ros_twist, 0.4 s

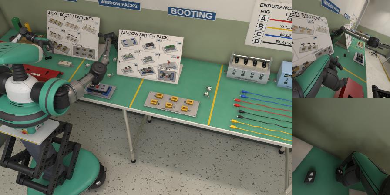R 788 -213 19, 0 -1 -100, 99 -15 0, 9, tips 15 29 124, 15 62 126, 7 44 74, -10 40 66, -21 39 59. L 483 155 144, -58 -58 -57, -70 71 -1, 17, tips 15 -24 124, 15 -69 125, 6 -43 74, -10 -40 66, -21 -39 60. Base. Camera -648 -1036 1338, 60 27 -75, 35 -93 -6

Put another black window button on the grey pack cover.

right_twist: {linear: {x: -0.014, y: 0.003, z: 0.086}, angular: {x: 0.00, y: 0.00, z: 0.00}}
right_gripper: {position: 0.000}
right_thumb: {thumb_x: 0.002, thumb_y: 0.029, thumb_z: -0.012}
right_index: {index_x: 0.004, index_y: -0.024, index_z: -0.011}
right_middle: {middle_x: 0.000, middle_y: 0.000, middle_z: -0.008}
right_ring: {ring_x: 0.000, ring_y: 0.000, ring_z: -0.008}
right_little: {little_x: 0.001, little_y: 0.000, little_z: -0.007}
left_twist: {linear: {x: 0.000, y: 0.000, z: 0.000}, angular: {x: 0.00, y: 0.00, z: 0.00}}
left_gripper: {position: 0.017}
left_thumb: {thumb_x: 0.000, thumb_y: 0.000, thumb_z: 0.000}
left_index: {index_x: 0.000, index_y: 0.000, index_z: 0.000}
left_middle: {middle_x: 0.000, middle_y: 0.000, middle_z: 0.000}
left_ring: {ring_x: 0.000, ring_y: 0.000, ring_z: 0.000}
left_little: {little_x: 0.000, little_y: 0.000, little_z: 0.000}
cmd_vel: {linear: {x: 0.000, y: 0.000}, angular: {z: 0.000}}
